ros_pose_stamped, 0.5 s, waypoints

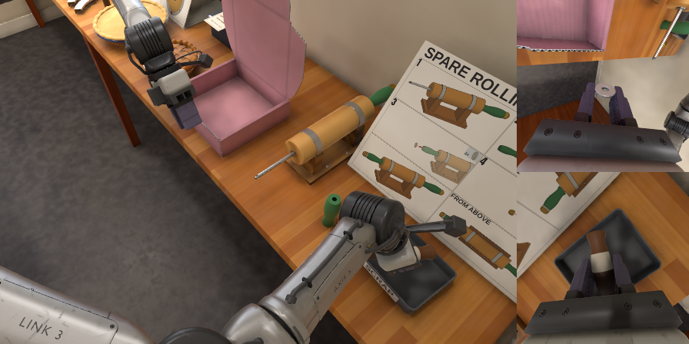R 702 -393 56, 51 -16 -84, -31 -95 -1, 32. L 437 22 124, 15 -55 -82, 21 -79 57, 26. Base. Camera 360 -553 683, 22 56 -80, 92 -40 -2
right_pose: {position: {x: 0.7024, y: -0.3933, z: 0.0558}, orientation: {x: 0.948, y: -0.150, z: 0.278, w: 0.041}}
right_gripper: {position: 0.0320}
left_pose: {position: {x: 0.4368, y: 0.0218, z: 0.1243}, orientation: {x: 0.946, y: 0.125, z: 0.039, w: 0.297}}
left_gripper: {position: 0.0257}
base: {forward: 0.0000, left: 0.0000, turn_left: 0.000}

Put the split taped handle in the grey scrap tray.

right_pose: {position: {x: 0.6992, y: -0.3934, z: 0.0261}, orientation: {x: 0.948, y: -0.150, z: 0.278, w: 0.042}}
right_gripper: {position: 0.0003}
left_pose: {position: {x: 0.4368, y: 0.0218, z: 0.1243}, orientation: {x: 0.946, y: 0.125, z: 0.040, w: 0.297}}
left_gripper: {position: 0.0231}
